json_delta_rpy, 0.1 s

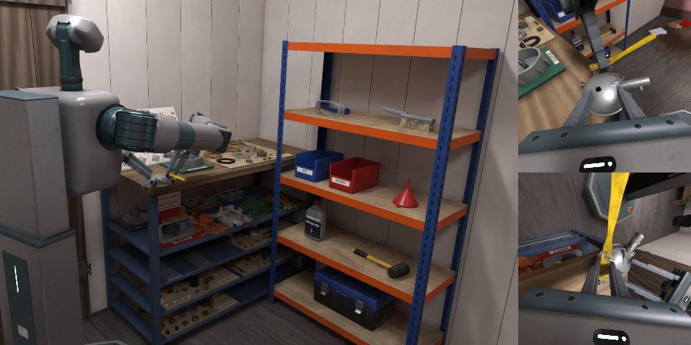R 616 110 911, -39 29 -87, -71 50 49, 21. L 555 187 905, 47 -60 -65, -79 -62 0, 58. Base. Camera -823 -1152 1470, 84 47 -28, 50 -86 4

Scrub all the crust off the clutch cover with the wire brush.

{"right": {"position": {"x": 5.9, "y": 5.7, "z": 2.6}, "grip": 0.00}}
